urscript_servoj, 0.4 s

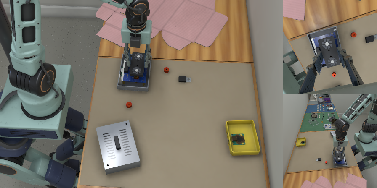R joints -69 8 -42 125 7 50 -64, 342 180 82, 0 0 -100, 100 -4 0, 48. Torso joints 237. Base. Camera 417 -712 1176, -4 56 -82, 100 6 -1
servoj([-1.2072, 0.1392, -0.7263, 2.1753, 0.1188, 0.8653, -1.1198])
rq_move(166)
set_torso([0.237])
set_base([0.000, 0.000, 0.0000])

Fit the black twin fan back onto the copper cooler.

servoj([-1.2001, 0.1529, -0.7211, 2.1846, 0.1322, 0.8462, -1.1312])
rq_move(183)
